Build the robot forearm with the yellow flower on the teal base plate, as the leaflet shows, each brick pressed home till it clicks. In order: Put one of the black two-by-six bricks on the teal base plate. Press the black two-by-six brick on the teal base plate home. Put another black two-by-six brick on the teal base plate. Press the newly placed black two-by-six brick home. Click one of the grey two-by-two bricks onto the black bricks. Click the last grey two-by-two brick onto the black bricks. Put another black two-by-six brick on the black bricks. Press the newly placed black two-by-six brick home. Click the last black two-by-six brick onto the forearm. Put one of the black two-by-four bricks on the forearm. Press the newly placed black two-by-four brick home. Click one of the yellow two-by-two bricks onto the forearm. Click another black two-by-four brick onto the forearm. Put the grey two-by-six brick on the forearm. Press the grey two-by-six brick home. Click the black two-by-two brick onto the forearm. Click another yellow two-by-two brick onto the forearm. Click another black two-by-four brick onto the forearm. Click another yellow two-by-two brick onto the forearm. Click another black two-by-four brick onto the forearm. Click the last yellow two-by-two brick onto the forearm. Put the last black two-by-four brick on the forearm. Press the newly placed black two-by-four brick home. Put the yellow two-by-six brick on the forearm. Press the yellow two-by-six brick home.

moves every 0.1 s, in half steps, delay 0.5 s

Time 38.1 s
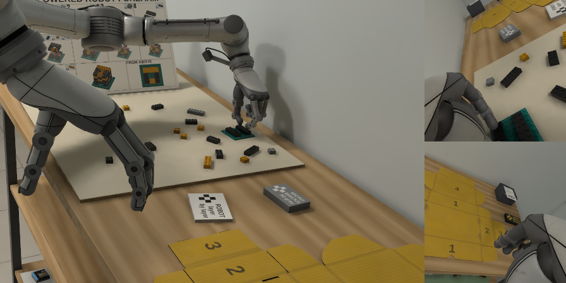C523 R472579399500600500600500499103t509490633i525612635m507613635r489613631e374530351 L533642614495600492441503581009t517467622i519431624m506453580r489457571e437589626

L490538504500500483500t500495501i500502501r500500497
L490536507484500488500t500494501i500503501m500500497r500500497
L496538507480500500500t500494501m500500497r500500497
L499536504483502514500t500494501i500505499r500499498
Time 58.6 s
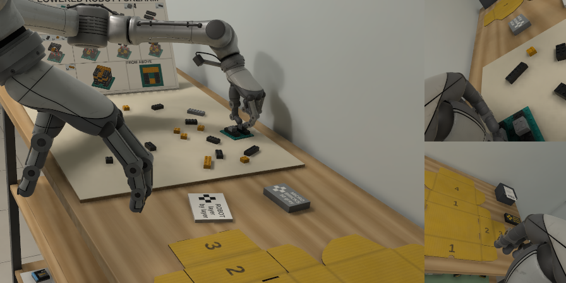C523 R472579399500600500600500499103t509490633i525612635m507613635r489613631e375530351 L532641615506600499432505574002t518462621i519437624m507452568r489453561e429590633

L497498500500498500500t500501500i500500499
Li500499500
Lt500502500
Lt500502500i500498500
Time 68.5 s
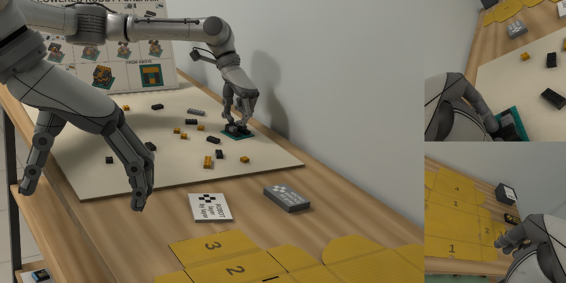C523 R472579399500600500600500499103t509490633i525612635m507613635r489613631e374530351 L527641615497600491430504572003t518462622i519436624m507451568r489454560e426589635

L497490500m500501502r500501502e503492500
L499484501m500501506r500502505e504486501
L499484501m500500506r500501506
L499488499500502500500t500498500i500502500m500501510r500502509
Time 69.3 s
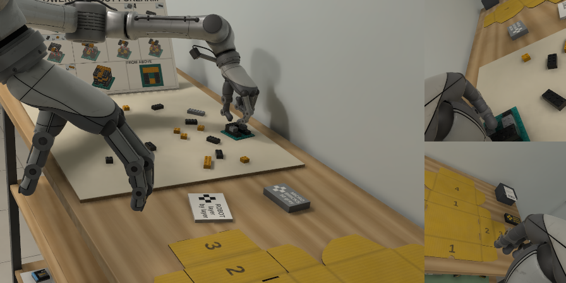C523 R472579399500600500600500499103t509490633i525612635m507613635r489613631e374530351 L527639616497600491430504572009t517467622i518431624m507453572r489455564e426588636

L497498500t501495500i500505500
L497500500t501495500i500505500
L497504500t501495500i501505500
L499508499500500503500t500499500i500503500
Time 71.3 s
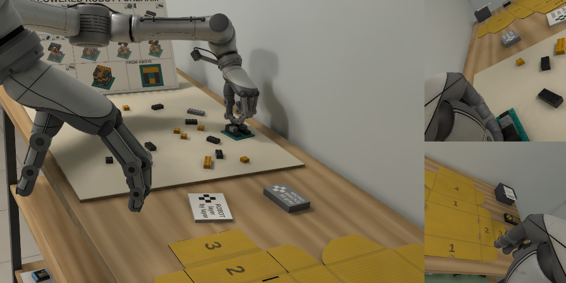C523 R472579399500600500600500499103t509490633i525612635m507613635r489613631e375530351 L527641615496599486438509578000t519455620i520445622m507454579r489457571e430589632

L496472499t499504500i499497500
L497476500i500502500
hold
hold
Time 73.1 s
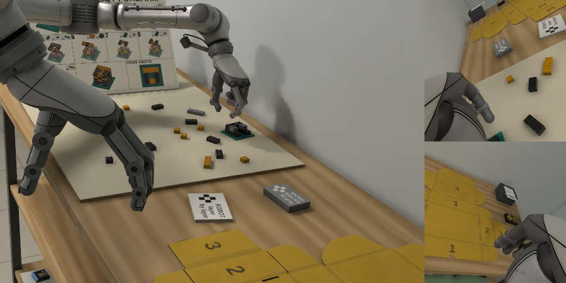C523 R472579399500600500600500499103t509490633i525612635m507613635r489613631e374530351 L517631606496600493437503577027t515479623i517418624m506453580r489457572e419583641

L415506415501498499500
L428512428501498499500
L445522442
L457530456500500500500
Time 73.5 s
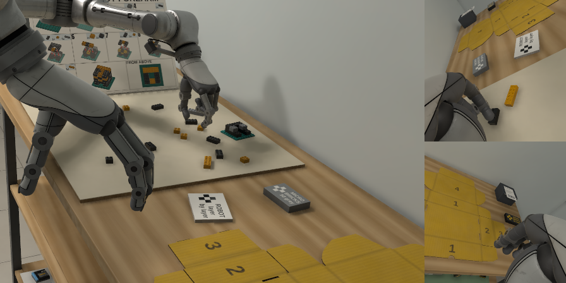C523 R472579399500600500600500499103t509490633i525612635m507613635r489613631e374530351 L498631586499600497435502576034t514484625i516415626m506453580r489457572e406581648

L470528471
L481522482
L490512493
hold
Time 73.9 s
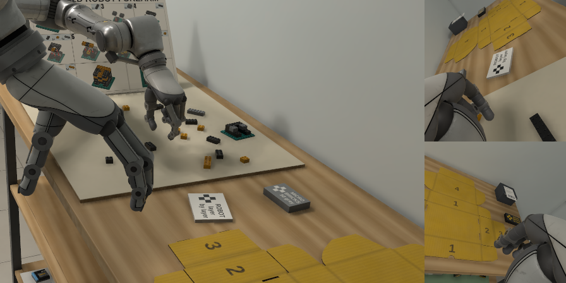C523 R472579399500600500600500499103t509490633i525612635m507613635r489613631e374530351 L481632567501600498433502575034t514484625i516415626m506453580r489457572e401584649

hold
hold
L497512500
L497524500
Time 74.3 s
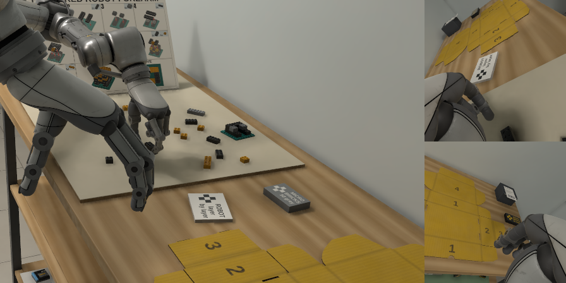C523 R472579399500600500600500499103t509490633i525612635m507613635r489613631e374530351 L474638560501600499433502574034t514484625i516415626m506453580r489457572e400591647

L497524500
L497518500
L497512500
L499506501t501498498i500502498
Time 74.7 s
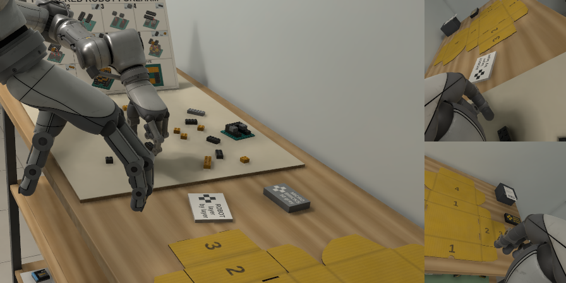C523 R472579399500600500600500499103t509490633i525612635m507613635r489613631e374530351 L474639560501600499433502575034t514484625i516415626m506453580r489457572e400591647

Lt501495497i500505497
hold
Li500504499
Li500505500
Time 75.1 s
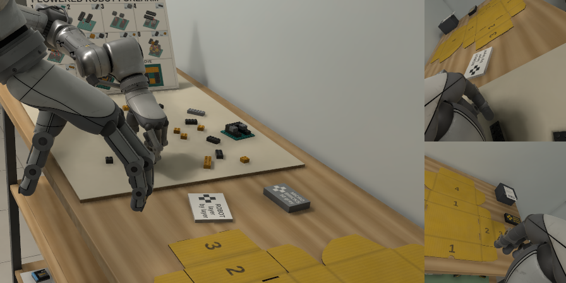C523 R472579399500600500600500499103t509490633i525612635m507613635r489613631e374530351 L474644560501600498433502575034t514484625i516415626m506453580r489457572e399595647

Li501505500
Lt500498500i500505500
Lt500501500i500501500
Lt500498500i500503499r500500499
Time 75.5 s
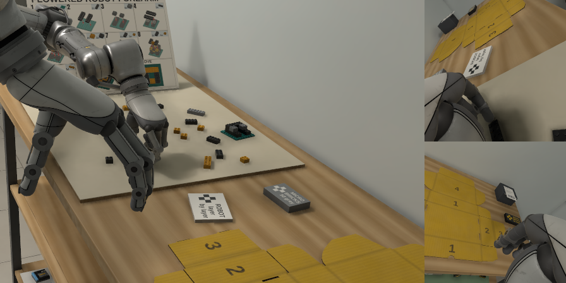C523 R472579399500600500600500499103t509490633i525612635m507613635r489613631e374530351 L474644560501600498433502575027t515480622i517419623m506453580r489457572e399595647

Lt500496499i501504498m500500497r500500497
L497498500t500496500
L497486500t500495500i501506499m500500496r500500497
L500470503500498500500t500494499m500500497r500500497
L509448508500488500500t501493499i501507499m500500497r500500497
L520438517500474500500t501492498i501508498m501500497r500500497
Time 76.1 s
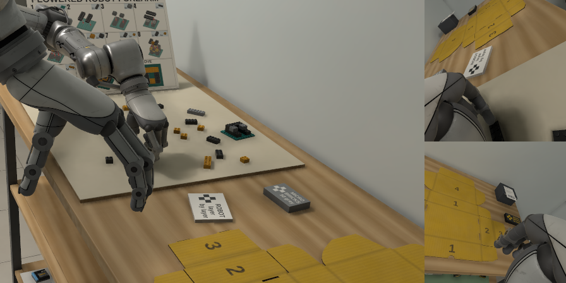C523 R472579399500600500600500499103t509490633i525612635m507613635r489613631e374530351 L474644560501600498433502575025t515480622i517423624m506453580r489457571e399595647

L546450539499458501500t501491498i501509497m501500497r500500497
L570470559497446500500
L579488568497440500500t501491498m500500497r500499497
L576496568499436501500
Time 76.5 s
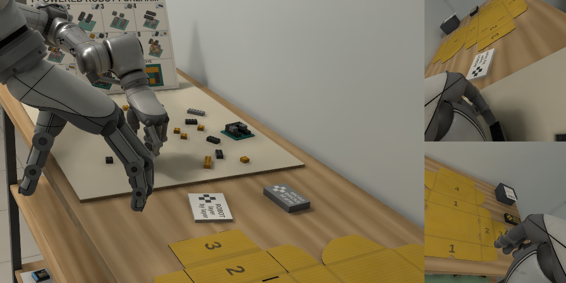C523 R472579399500600500600500499103t509490633i525612635m507613635r489613631e374530351 L474640560501600499432502573025t515480623i517424624m506453575r489457567e400593647

L573500565499434501500t501491498m500499497r500499498
L571500562499434499500
L571500562500434497500t501491498m500499498r500499499
L572498561500436497500
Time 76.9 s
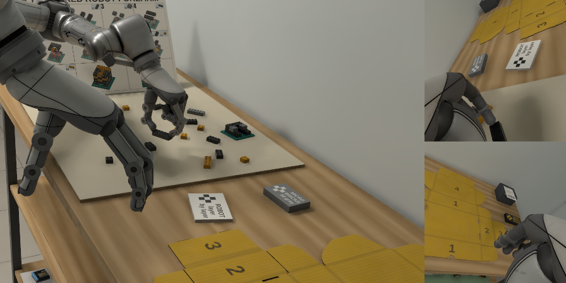C523 R472579399500600500600500499103t509490633i525612635m507613635r489613631e374530351 L486631570501600497412502547025t515480622i517424624m507453572r489457564e402590647

L575500564500436497500
L578500566500436497500t501491498r500499499
L575504564500444497500
L566508558501454499500
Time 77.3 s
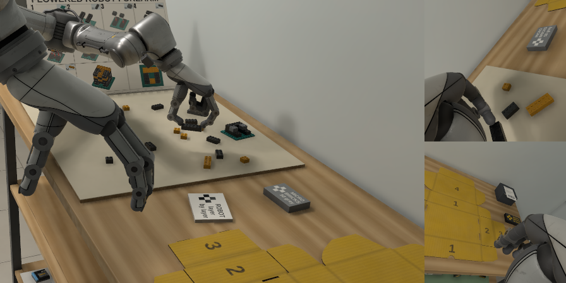C523 R472579399500600500600500499103t509490633i525612635m507613635r489613631e374530351 L502631584501600495400501500025t515480622i517424624m507452569r489455561e407596643

L553516548501466499500
L542522537501478499500
L530522526501490499500
L519516518
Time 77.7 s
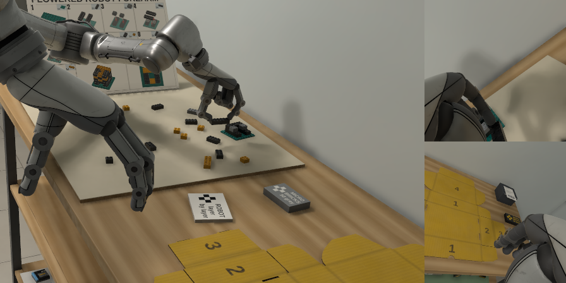C523 R472579399500600500600500499103t509490633i525612635m507613635r489613631e374530351 L519631597504600495411501455025t515480622i517424624m507452568r489454560e417601636

L507510510
L500504503501500499500
hold
hold
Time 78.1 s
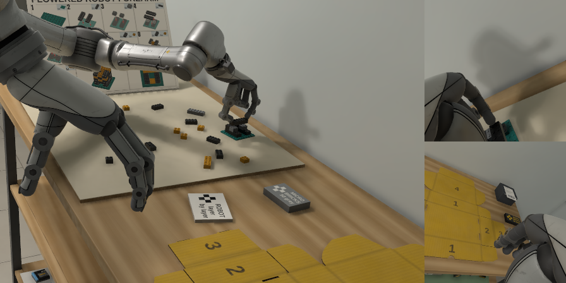C523 R472579399500600500600500499103t509490633i525612635m507613635r489613631e374530351 L530635607505600495423501436025t515480622i517424624m507452568r489454560e426603629

L500502500499498499500
L500504500496498499500
L500510500497498500500
L499514501
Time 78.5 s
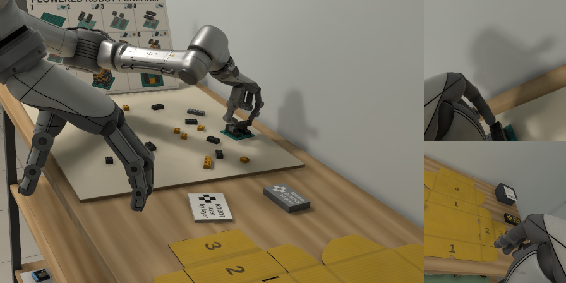C523 R472579399500600500600500499103t509490633i525612635m507613635r489613631e374530351 L532637609506600496423502436025t515480622i517424624m507452568r489454560e427604628

L499512501
L499510501
L496504501
L494500503
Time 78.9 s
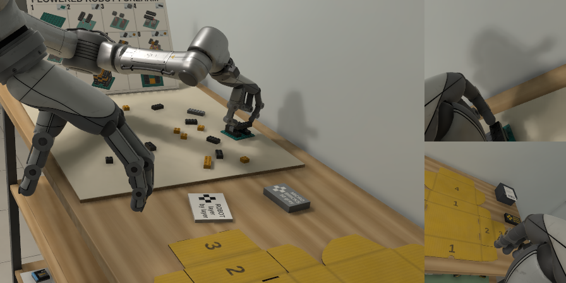C523 R472579399500600500600500499103t509490633i525612635m507613635r489613631e374530351 L532637608506600494424501435025t515480622i517424624m507452568r489454560e427605627

hold
hold
L499500501
hold
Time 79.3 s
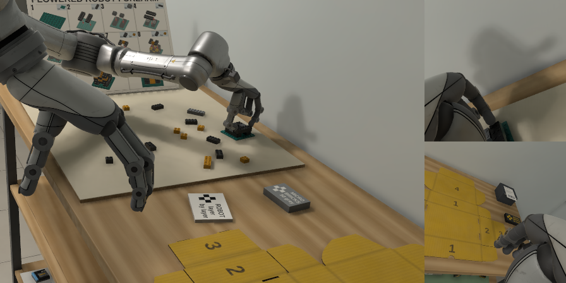C523 R472579399500600500600500499103t509490633i525612635m507613635r489613631e374530351 L532640609506600494424501435026t515480622i517424624m507452568r489454560e427606627

hold
L500500503
hold
L499500504
hold
L499500501
hold
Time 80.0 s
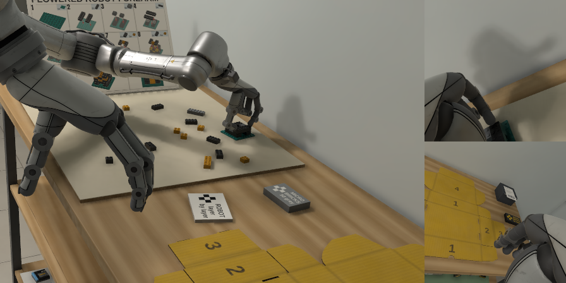C523 R472579399500600500600500499103t509490633i525612635m507613635r489613631e374530351 L532640609506600494424501435026t515480622i517424624m507452568r489454560e426606627

Lt502488498i502511497r500500501
L499506501t502479495i503519493m500500501
L499512501t503472492i505526488
L497518500t503471492e500502497
L499524501t503471492m500499500
L500530500503500506500t503472492m500499499r500500499
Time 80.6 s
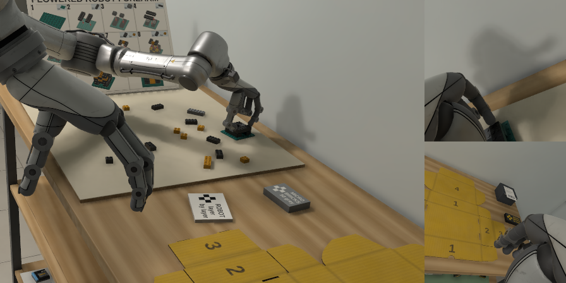C523 R472579399500600500600500499103t509490633i525612635m507613635r489613631e374530351 L532640609506600494424501435026t515480622i517424624m507452568r489454560e426606627

L500534500506500508500t502472492
L497534500496502499500t503472493
L496532501486502492500t503472493
L496530501493502499500t503472493
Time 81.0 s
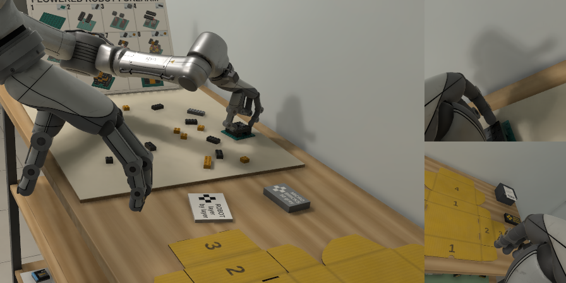C523 R472579399500600500600500499103t509490633i525612635m507613635r489613631e374530351 L532641609507600494424502435025t515479622i519424624m507452569r489454561e426606627

L497528500507502510500t502472493
L499522499507500507500t503472493
L497514500499500501500t503472493
L497506500496500499500t502472493
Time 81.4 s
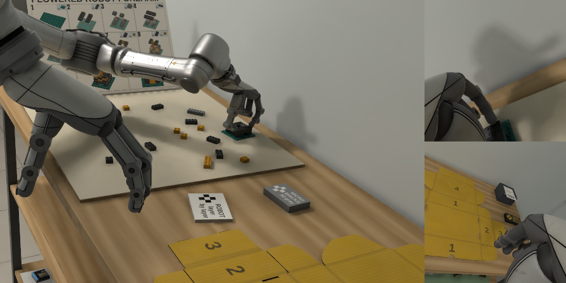C523 R472579399500600500600500499103t509490633i525612635m507613635r489613631e375530351 L532641609507600495425502434026t515480621i520424623m507451568r489454560e427606626

L496500501497498500500t502478495i502520492
L497498500t500493499i500507498
Lt500501499i499500500
Li500499500
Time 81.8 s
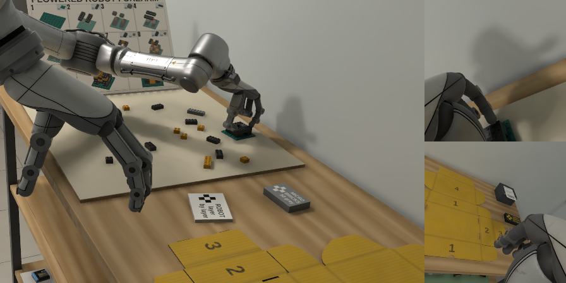C523 R472579399500600500600500499103t509490633i525612635m507613635r489613631e375530351 L532641609506600496425502434026t515480621i520424623m507451568r489454560e427606626

Lt500502500i500498500
Lt500502500
Lt499504502i499496500
Lt499503503i499494501m500501504r500501503
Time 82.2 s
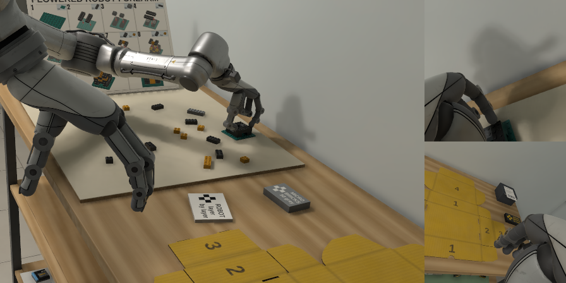C523 R472579399500600500600500499103t509490633i525612635m507613635r489613631e374530351 L532641610506600493426500433026t515480622i520425623m507451568r489454560e427606627

L497498500t500501502i498494501m500502507r500502506
Lt500499500i498496501m500502508r500502508
Lt500498499m500501507r500502507
L499488501m499500505r500501505
L499476501i499500500m499500504
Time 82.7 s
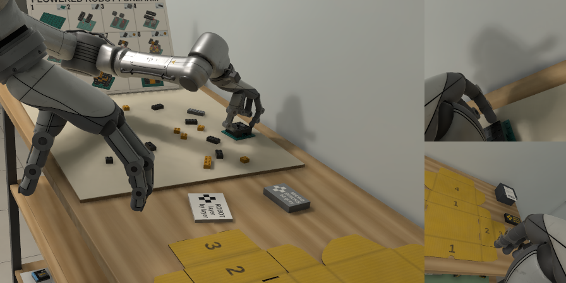C523 R472579399500600500600500499103t509490633i525612635m507613635r489613631e374530351 L532641609506600494425500433030t514482622i520422623m507451568r489454560e426606627

L497466500r500500502
L497464500m500500501
L499476501
L499492501
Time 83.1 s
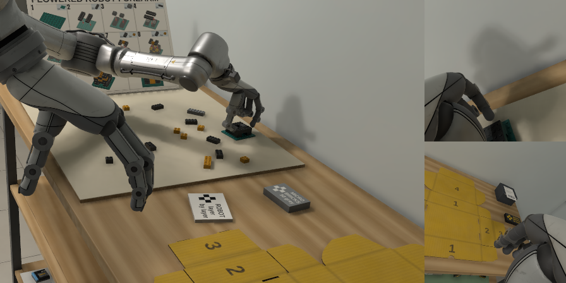C523 R472579399500600500600500499103t509490633i525612635m507613635r489613631e374530351 L532641609506600494425500433032t514483623i517416625m507453576r489456568e426606627

hold
hold
hold
L483494492500502500500t500498499i500502499
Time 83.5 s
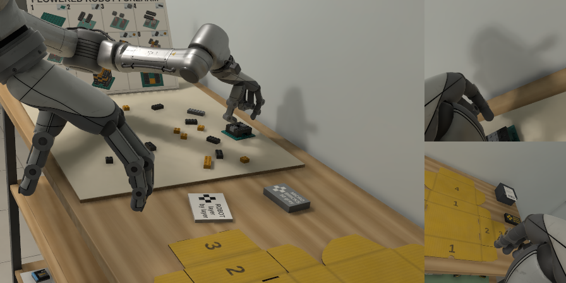C523 R472579399500600500600500499103t509490633i525612635m507613635r489613631e374530351 L532635609506600494425500433032t514482623i516416625m506453580r489457571e427603627

L464488482500506500500t501495499i501505499e483496517
L446484473503524500500t500493500i501507499m500500499r500500499
L434484464503542500500t500500499i500500499m500499500r500499500
L430490463501554501500t500499500i500501500r500500501
L433494466500562503500t500496499i501508498m500500499r500500499
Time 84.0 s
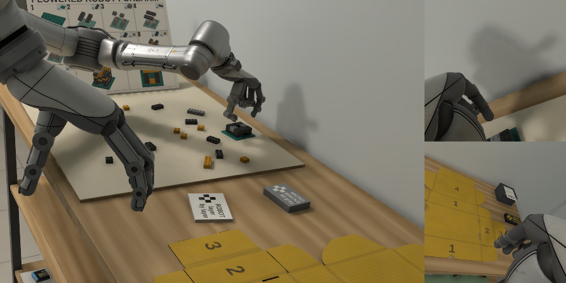C523 R472579399500600500600500499103t509490633i525612635m507613635r489613631e374530351 L532634609506600494425500433032t514483623i516416625m506453580r489457571e428603627

L439496466501566501500t500501500i500501500m500500501r500501500
L441498469501566501500t500499500i499500500
L443498470501564501500t500502500i499495501m500500501r500500501
L444496471501564501500
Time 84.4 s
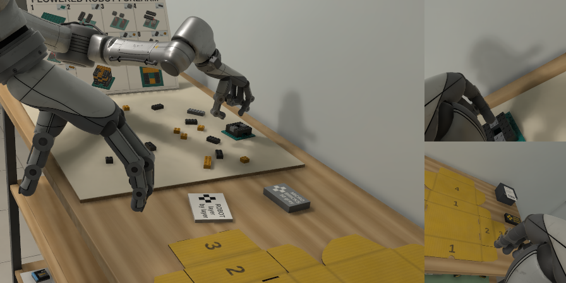C523 R472579399500600500600500499103t509490633i525612635m507613635r489613631e374530351 L522631604506600495415502447024t515477622i517422623m506453579r489457571e420602634

L446496470501564499500
L444498469501564499500
L441498469500564500500
L439500469500564500500
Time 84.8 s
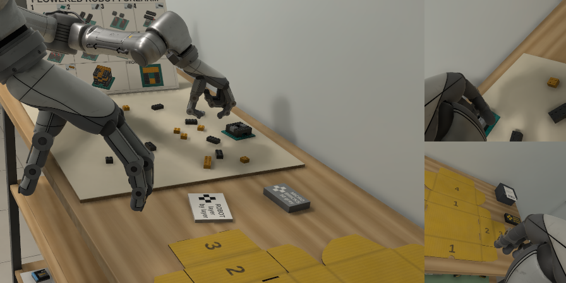C523 R472579399500600500600500499103t509490633i525612635m507613635r489613631e374530351 L508631596502600495400502491023t515478622i517423623m506453580r489457571e407596643

L436506466500564497500
L436512466500560497500
L443520470500546500500
L454526475499532501500
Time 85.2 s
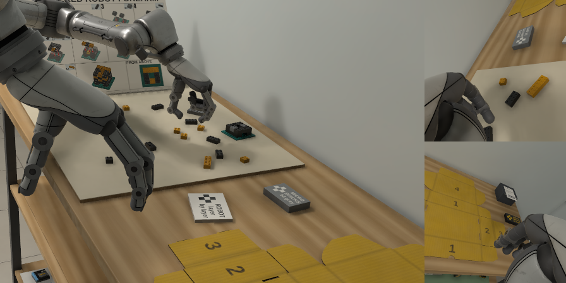C523 R472579399500600500600500499103t509490633i525612635m507613635r489613631e374530351 L497631590501600498407502537025t515478622i517421623m506453580r489457572e399587649

L467526482499516501500
L477520489
L487510496
L496502499
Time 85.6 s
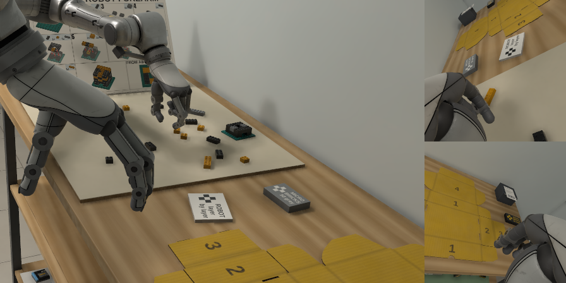C523 R472579399500600500600500499103t509490633i525612635m507613635r489613631e374530351 L483633583502600499434502575025t515478622i517421623m506453580r489457572e394580652

hold
hold
L499506501
L499514504
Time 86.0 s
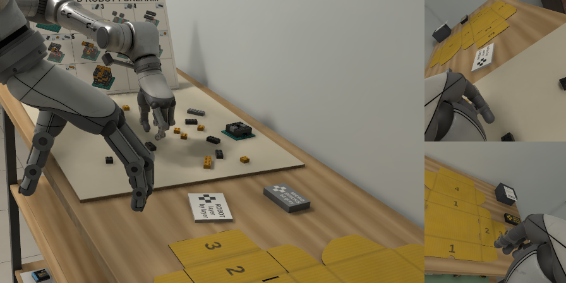C523 R472579399500600500600500499103t509490633i525612635m507613635r489613631e374530351 L477638579501600498445502584025t515478622i517421623m506453580r489457572e392581652

L499514504
L499512504
L499514501
L499514501
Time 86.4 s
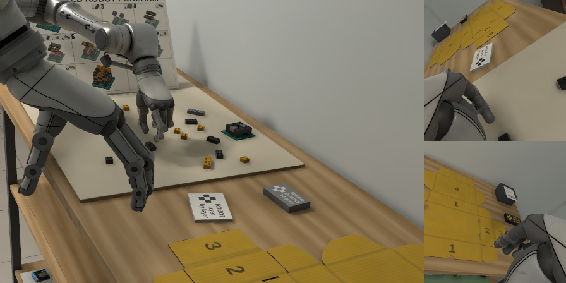C523 R472579399500600500600500499103t509490633i525612635m507613635r489613631e374530351 L476639579501600498445502584025t515478622i517421623m506453580r489457572e392581652

L499510501
L499506501t500498500i500502500
Lt501495500i501505500
hold
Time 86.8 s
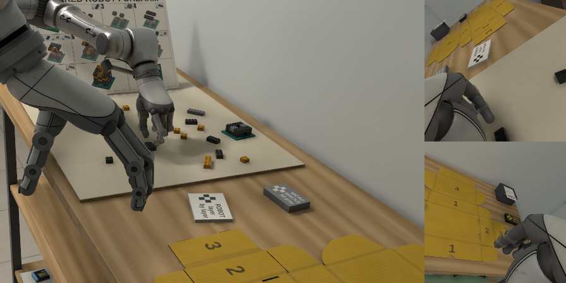C523 R472579399500600500600500499103t509490633i525612635m507613635r489613631e374530351 L476642579501600498445502584025t515478622i517421623m506453580r489457572e392582652

Lt501496500i501505500
Lt500496500i500505500
Lt501496500
Lt500496500i500505500
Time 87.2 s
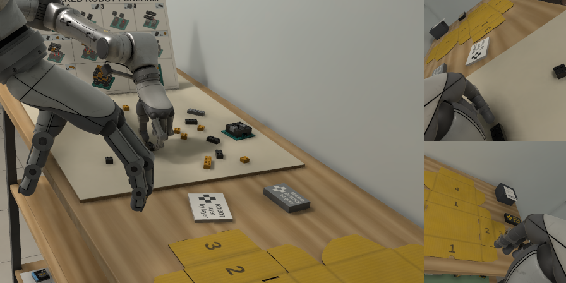C523 R472579399500600500600500499103t509490633i525612635m507613635r489613631e374530351 L476644579501600498445502584024t515478622i517421623m506453580r489457572e392584652

Lt500501500i500502500
Lt500498500i501503499r500500499
Lt500496499i501505498m500500497r500500497
L497498500t500495499
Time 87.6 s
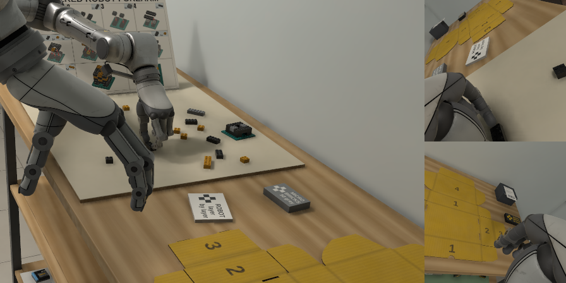C523 R472579399500600500600500499103t509490633i525612635m507613635r489613631e374530351 L476644579501600498445502584015t516472622i518428623m506453580r489457572e392584652

L497486500t500494499m500500496r500500497
L500470500t501493498i501505498m500500497r500500497
L509450505t501493498i501506498m500500497r500500497
L521438512499498501500t501492498i501508497m500500497r500500497
L553448532499496501500
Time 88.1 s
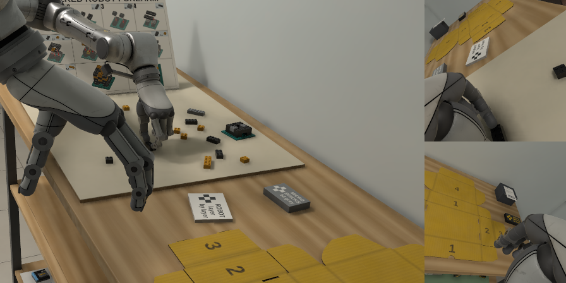C523 R472579399500600500600500499103t509490633i525612635m507613635r489613631e374530351 L476644579501600498445502584014t516471622i518430624m507453580r489457571e392584652

L584470548497496503500t501492498m500500497r500499497
L602486556497494503500
L606496557497494503500m500500497r500499497
L604498559499494504500
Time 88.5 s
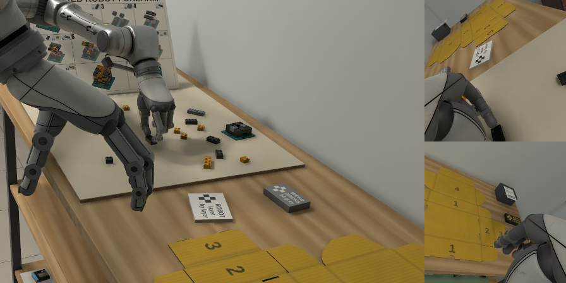C523 R472579399500600500600500499103t509490633i525612635m507613635r489613631e374530351 L477638580501600498445502584013t516470622i518430624m507453575r489457567e392580652

L600500558500494503500m500499497r500499498
L592502552500494500500
L577508544500494500500
L563516536m500499499r499498499
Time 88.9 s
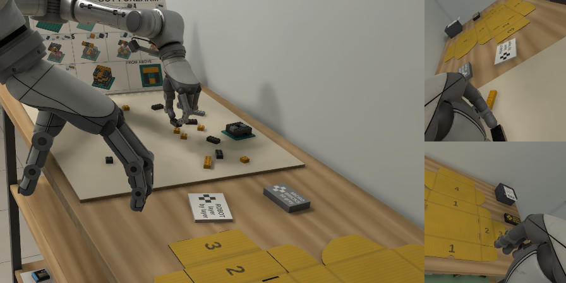C523 R472579399500600500600500499103t509490633i525612635m507613635r489613631e374530351 L493631589499600496442502582013t516470622i518430624m507453572r489456563e402580650

L549522527
L533520521
L520516514
L509508508
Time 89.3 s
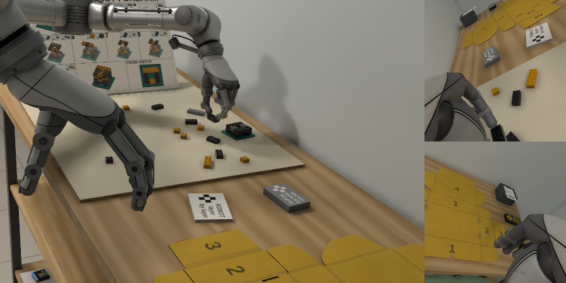C523 R472579399500600500600500499103t509490633i525612635m507613635r489613631e374530351 L515631601496600494439503579014t516470622i518430624m507452568r489455561e418585642

hold
hold
hold
L499502499499498504500
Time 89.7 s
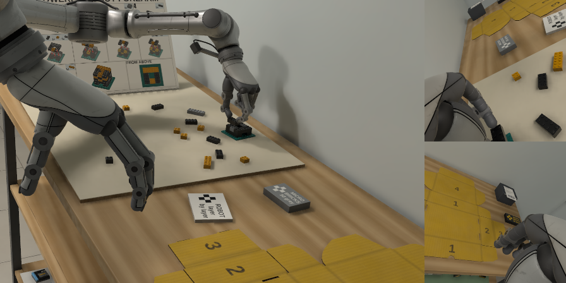C523 R472579399500600500600500499103t509490633i525612635m507613635r489613631e374530351 L526635607496600493438503578014t516470622i518430624m507451568r488453560e428587634

L499506499497498506500
L499506499497498503500
L497506500
hold
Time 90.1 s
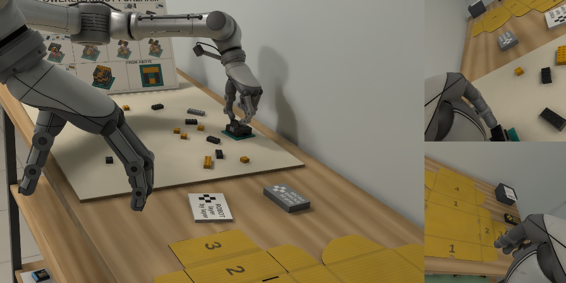C523 R472579399500600500600500499103t509490633i525612635m507613635r489613631e374530351 L528636608496600494438502578014t516470622i518430624m507451568r488453560e429588633

hold
hold
hold
hold
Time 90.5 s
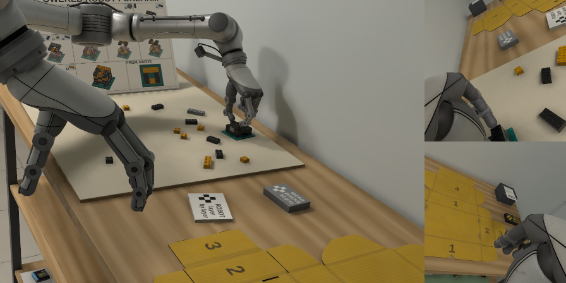C523 R472579399500600500600500499103t509490633i525612635m507613635r489613631e374530351 L528638608493599492437502578014t516470622i518430624m507451568r488453560e430588632

L500500500
L501500501500502500500
hold
L499500501
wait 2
